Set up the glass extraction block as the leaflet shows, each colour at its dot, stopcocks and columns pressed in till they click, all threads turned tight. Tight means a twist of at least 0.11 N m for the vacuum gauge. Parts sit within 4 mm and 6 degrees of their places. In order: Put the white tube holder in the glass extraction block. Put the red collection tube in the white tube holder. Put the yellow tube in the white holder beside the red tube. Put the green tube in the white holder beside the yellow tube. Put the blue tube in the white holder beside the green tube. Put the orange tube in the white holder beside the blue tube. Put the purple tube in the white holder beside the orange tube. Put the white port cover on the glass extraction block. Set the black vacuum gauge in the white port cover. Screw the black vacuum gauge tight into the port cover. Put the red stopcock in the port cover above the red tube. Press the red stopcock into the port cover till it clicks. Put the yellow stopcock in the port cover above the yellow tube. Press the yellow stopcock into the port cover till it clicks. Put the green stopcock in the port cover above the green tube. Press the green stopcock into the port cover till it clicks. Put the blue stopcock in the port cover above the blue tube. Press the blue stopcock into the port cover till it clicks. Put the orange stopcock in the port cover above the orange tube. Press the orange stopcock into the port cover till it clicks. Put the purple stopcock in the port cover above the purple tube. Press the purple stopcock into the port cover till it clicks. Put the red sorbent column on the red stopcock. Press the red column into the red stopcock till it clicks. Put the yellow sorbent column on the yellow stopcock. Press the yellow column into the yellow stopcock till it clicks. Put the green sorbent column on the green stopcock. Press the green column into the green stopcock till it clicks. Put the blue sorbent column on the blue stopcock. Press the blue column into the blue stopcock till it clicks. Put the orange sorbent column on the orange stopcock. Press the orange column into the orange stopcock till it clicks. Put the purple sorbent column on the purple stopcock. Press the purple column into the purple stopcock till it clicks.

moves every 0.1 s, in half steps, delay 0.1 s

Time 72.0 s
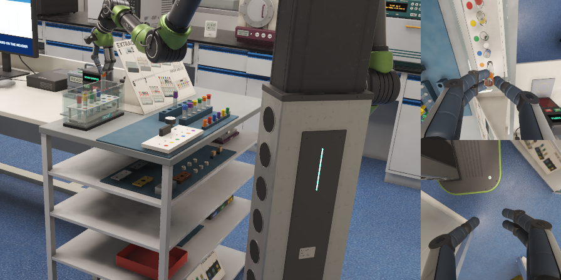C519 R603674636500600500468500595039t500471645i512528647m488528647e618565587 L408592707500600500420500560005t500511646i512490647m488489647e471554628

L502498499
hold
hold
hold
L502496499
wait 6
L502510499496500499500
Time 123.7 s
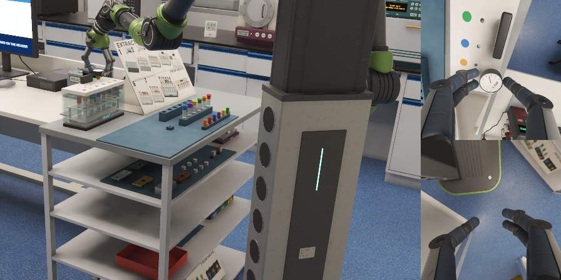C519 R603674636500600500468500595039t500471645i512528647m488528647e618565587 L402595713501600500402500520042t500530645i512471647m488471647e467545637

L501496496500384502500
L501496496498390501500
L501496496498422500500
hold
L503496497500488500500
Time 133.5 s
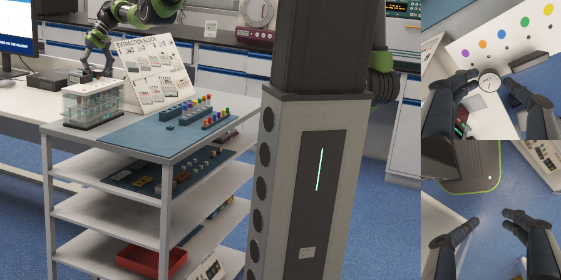C519 R603674636500600500468500595039t500471645i512528647m488528647e618565587 L402595713500600500420500440042t500530645i512471647m488471647e462528650

hold
L502498499500504500500t500496500i500504500m500505500
L502498499502508500500t500495500i500505500m500506500
L502498499502510500500t500495500i500505500
L503498497500516500500t500495500i500505500m500506500
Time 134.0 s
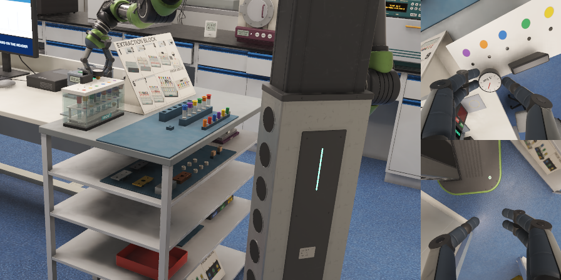C519 R603674636500600500468500595039t500471645i512528647m488528647e618565587 L402595713500600500420500441037t500527645i512474647m488474647e462528651

L502498499500544500500t500499500i500501500m500501500
L502500499500578500500t500497499i500503499m500503499
L502500499500604500500t500493498i500505498m500506498
L500498498500612500500t500490497i500507498m500507498
L500498500502614500500
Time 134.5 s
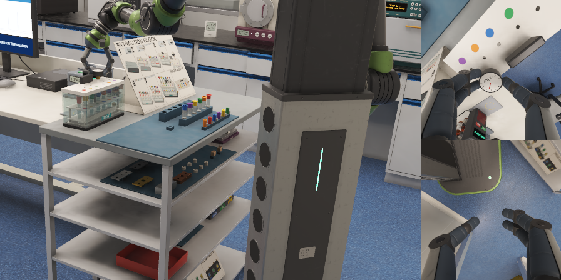C519 R603674636500600500468500595039t500471645i512528647m488528647e618565587 L402595713501600500403501475033t500526645i512476647m488476647e465538644

L500498500502614500500m500507498
L502498500502616500500
L502496500501610502500
L500496500501578502500
hold
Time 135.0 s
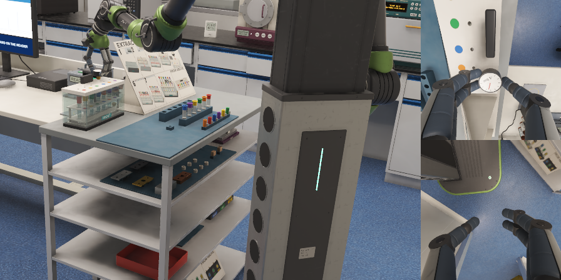C519 R603674636500600500468500595039t500471645i512528647m488528647e618565587 L402595713501600499417501555032t500525645i512476646m488476647e467547634

hold
L500496498502502500500
hold
hold
L502498499500498500500t500493499i500505499m500506499
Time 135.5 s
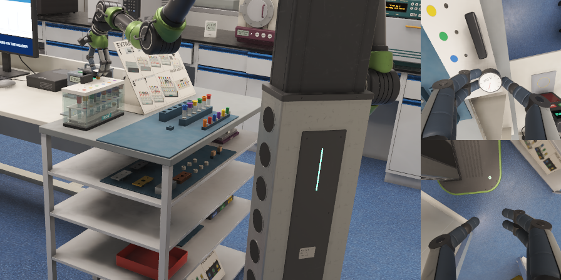C519 R603674636500600500468500595039t500471645i512528647m488528647e618565587 L402595713500600500428500569032t500525645i512476646m488476647e467548632

L502498499500494500500t500498500i500502500m500502500
L502498499500492500500t500501500i500499500m500499500
L503498497500484500500t500502500i500498500m500498500
L503498497500454500500t500503500i500496500m500497500
L501498496500422500500t500503500m500497500
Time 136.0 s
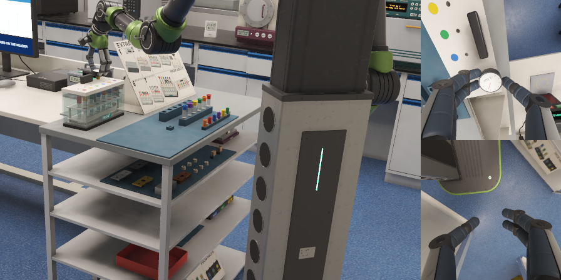C519 R603674636500600500468500595039t500471645i512528647m488528647e618565587 L402595713500600500425500566036t500527646i512475647m488475647e467548633

L501498496500398500500
L500498498500388500500
L502498499500386502500i500499500m500498500
L500496498500384502500i500499500
L501496496500384502500
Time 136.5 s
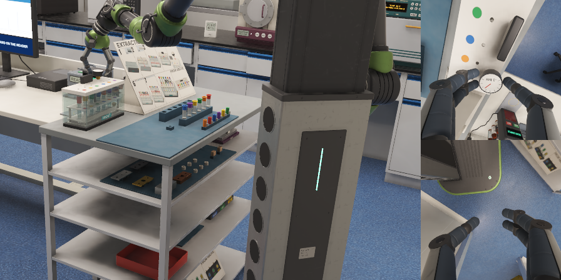C519 R603674636500600500468500595039t500471645i512528647m488528647e618565587 L402595713501600500400501503042t500530646i512472647m488472647e467543640

L501496496500390502500
L501496496498422501500
hold
hold
hold
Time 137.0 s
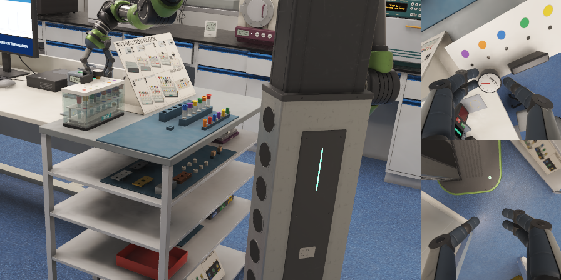C519 R603674636500600500468500595039t500471645i512528647m488528647e618565587 L402595713500600500419500441042t500530646i512471647m488471647e462528650

hold
L502498499502504500500t500496500i500505500m500505500
L502498499502506500500t500495500m500506500
L502498499500508500500t500495500i500505500m500506500
L502498499500516500500t500495500i500505500m500501499
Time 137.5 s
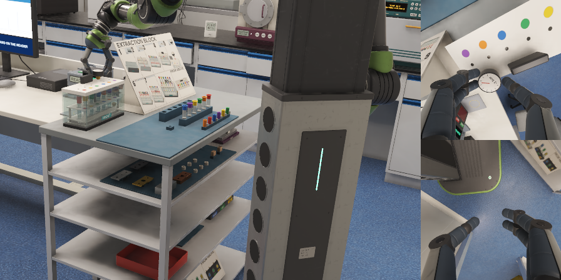C519 R603674636500600500468500595039t500471645i512528647m488528647e618565587 L402595713500600500420500440039t500528646i512473647m488472647e462529650

L500498498500546500500t500499500i500501500m500503499
L502500499500578500500t500496499i500503499m500505499
L502498499500602500500t500492497i500506498m500508498
L502498499500612500500t500491497i500507498m500508498
L500498498500614500500t500491497
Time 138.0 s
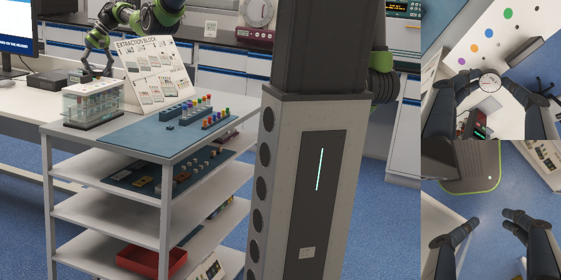C519 R603674636500600500468500595039t500471645i512528647m488528647e618565587 L402595713500600500403500475033t500526646i512476647m488475647e465538644

L500498498502616500500i500507498m500508498
L500496498502616500500
L500496498502608500500
L500496500502576500500
L500496500502540500500
